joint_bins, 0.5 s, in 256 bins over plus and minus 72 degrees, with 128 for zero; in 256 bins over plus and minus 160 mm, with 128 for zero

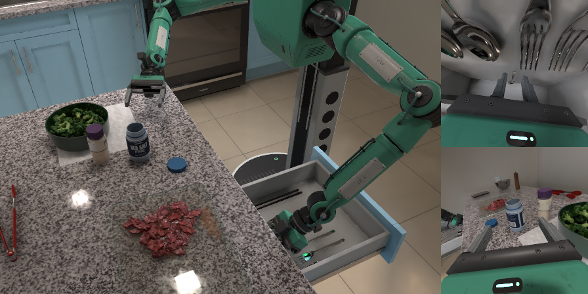R joints 69 33 -90 95 -60 -2 -49, 668 50 247, 46 87 -15, 88 -47 0, 100. L joints 42 86 -88 92 52 4 30, 506 608 27, 71 -13 -69, 18 98 0, 31. Torso joints 691. Camera 914 1174 994, -33 -69 -64, -90 43 0

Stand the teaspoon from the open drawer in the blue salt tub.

128 128 128 128 128 128 128 233 131 124 125 123 125 128 131 72 128
